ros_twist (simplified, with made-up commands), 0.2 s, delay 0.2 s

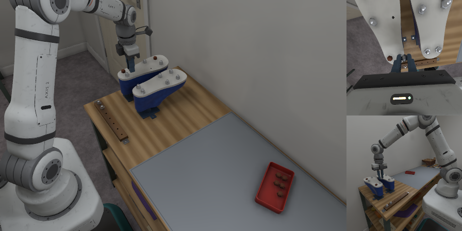R 502 309 190, 0 0 -100, -10 -99 0, 16. Base. Camera 148 -484 810, 40 55 -73, 82 -57 2

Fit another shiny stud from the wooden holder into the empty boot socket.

twist: {linear: {x: 0.164, y: 0.018, z: -0.003}, angular: {x: -0.01, y: 0.00, z: 0.71}}
gripper: {position: 0.000}
cmd_vel: {linear: {x: 0.000, y: 0.000}, angular: {z: 0.00}}
